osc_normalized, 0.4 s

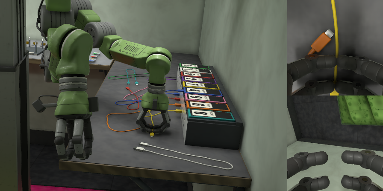R 163 -661 128, 8 -40 -91, 21 90 -38, 15, tips 18 -16 130, 18 16 130, -18 15 130, -18 -16 130. L 405 -208 -2, 0 1 -100, 98 -19 0, 0, tips 18 8 131, 18 -6 131, -18 -8 130, -18 8 130. Base. Camera 190 -1385 523, 14 94 -31, 99 -12 8

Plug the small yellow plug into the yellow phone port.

[0.000, 0.000, 0.000, 0.000, 0.000, 0.000, 0.76, 0.000, 0.000, 0.000, 0.000, 0.000, 0.000, 0.000, 0.000, 0.000, 0.000, 0.000, 0.000, -0.002, 0.001, 0.027, 0.000, 0.000, 0.000, 1.00, 0.000, -0.007, -0.002, 0.000, 0.005, -0.002, 0.000, 0.010, -0.007, 0.000, -0.002, -0.006, 0.000, 0.000, 0.000]
